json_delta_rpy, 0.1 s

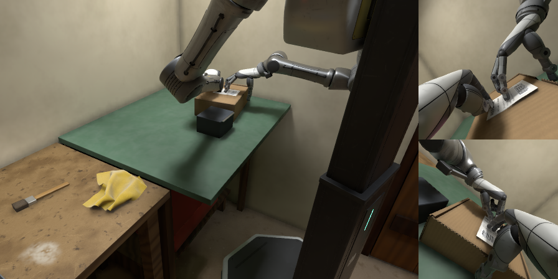R 538 -194 885, 24 12 -96, 85 46 27, 95, tips 10 -4 134, 25 106 135, 7 107 135, -11 107 132. L 627 -147 898, 30 -54 -78, -38 69 -62, 0, tips 19 -51 133, 17 -60 137, 7 -48 70, -11 -46 62. Base. Camera -305 725 1350, 65 -58 -50, -65 -76 3

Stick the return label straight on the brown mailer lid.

{"right": {"position": {"x": -0.6, "y": -0.3, "z": -0.5}, "grip": 0.91, "index": {"index_x": -1.0, "index_y": 0.2, "index_z": -0.1}}, "left": {"position": {"x": 0.0, "y": 0.1, "z": -0.4}, "thumb": {"thumb_x": -0.5, "thumb_y": 2.0, "thumb_z": 0.6}}}
